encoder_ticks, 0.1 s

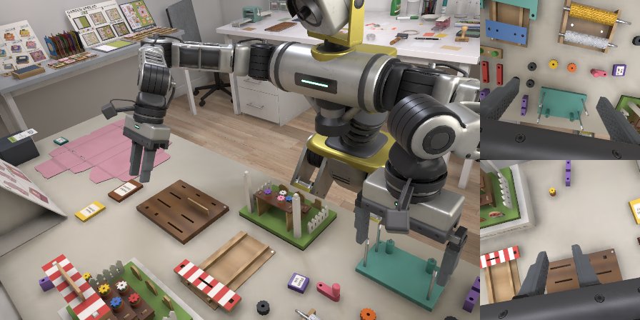R joints 106 48 -95 109 -101 80 62, 508 -186 189, 45 1 -89, 1 -100 0, 34. L joints 110 73 -92 110 -79 104 -142, 380 344 197, 0 0 -100, 0 -100 0, 110. Torso joints 296. Base. Camera 767 476 617, -54 -65 -54, -71 69 -12
3250,2590,968,3286,894,2955,2750,34,3295,2883,1001,3304,1152,3227,436,110,296,0,0,2048

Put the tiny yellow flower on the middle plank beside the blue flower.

3221,2539,938,3175,853,2884,2708,34,3295,2882,1001,3303,1152,3227,435,110,296,0,0,2048
